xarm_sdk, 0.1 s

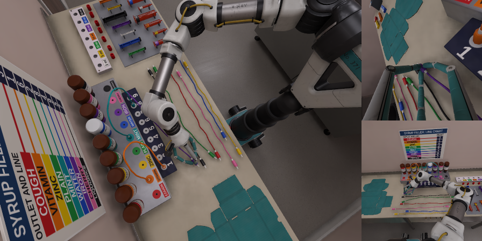R 519 17 35, -15 69 -71, 16 -69 -70, 8, tips 0 -8 198, 10 4 199, -12 5 199. Base. Camera 624 -16 784, -18 -20 -96, -88 48 7
arm.set_servo_cartesian([519.4, 16.9, 35.5, -135.4, -0.1, 12.6])
arm.set_gripper_position(41)
arm.move_thumb(0.0, -7.8, 197.7)
arm.move_index(10.5, 3.9, 198.9)
arm.move_middle(-11.9, 4.7, 198.5)
base.move(0.0, 0.0, 0.0)

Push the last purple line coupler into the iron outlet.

arm.set_servo_cartesian([519.8, 13.1, 49.4, -135.4, 0.0, 12.6])
arm.set_gripper_position(0)
arm.move_thumb(0.0, 0.8, 194.4)
arm.move_index(-7.6, -4.7, 191.0)
arm.move_middle(5.8, -4.1, 190.7)
